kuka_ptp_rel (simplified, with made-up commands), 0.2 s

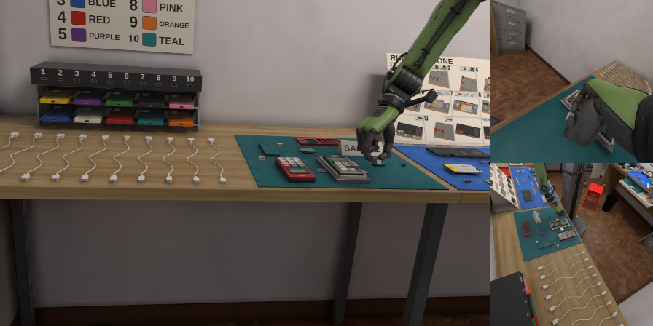R joints -57 57 80 21 62, 160 -465 35, 4 19 -98, 100 3 4, 3, tips 18 33 106, 19 59 108, 7 44 65, -10 42 58. Torso joints 838. Base. Camera 981 269 355, -50 -81 -31, -86 50 7

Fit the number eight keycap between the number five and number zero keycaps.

PTP_REL {A1 -2.83, A2 4.77, A3 -0.17, A4 4.34, A5 8.90}
GRIP(0.0)
SET_torso({t1 1.9})
